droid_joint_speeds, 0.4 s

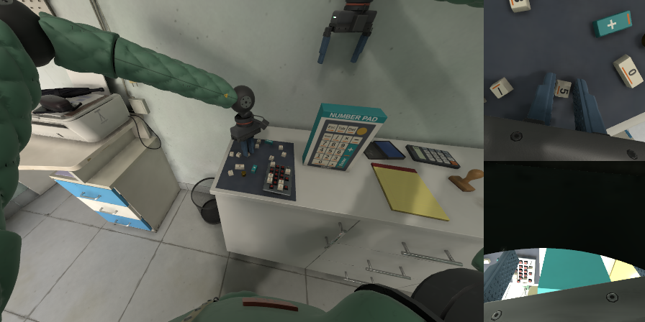R joints 131 57 -114 98 -68 98 -142, 741 -406 326, 0 0 -100, 0 -100 0, 110. L joints 112 19 -117 109 -63 61 110, 635 -92 27, -18 -11 -98, -55 84 0, 21. Torso joints 463. Camera 143 -13 465, 71 -7 -70, -11 -99 0

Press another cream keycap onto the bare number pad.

[0.00, 0.00, 0.00, 0.00, 0.00, 0.00, 0.00, 0.00, 0.00, 0.00, 0.00, 0.00, 0.00, 0.00, 0.00, 0.90, 0.000]
